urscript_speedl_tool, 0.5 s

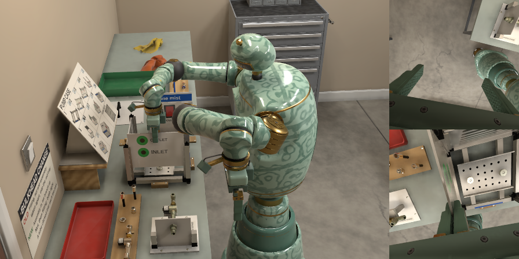R -180 962 1508, -1 100 0, -2 0 100, 3. L 85 801 939, 0 100 0, -5 0 100, 110. Base. Camera 1187, -1 52 85, 100 3 0

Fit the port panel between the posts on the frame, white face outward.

speedl(in_tool([-0.001, -0.002, 0.108, 0.00, 0.00, 0.00]), a=5) # right
rq_move(255) # right
speedl(in_tool([0.000, 0.000, 0.000, 0.00, 0.00, 0.00]), a=5) # left
rq_move(0) # left
set_base([0.000, 0.000, 0.000])
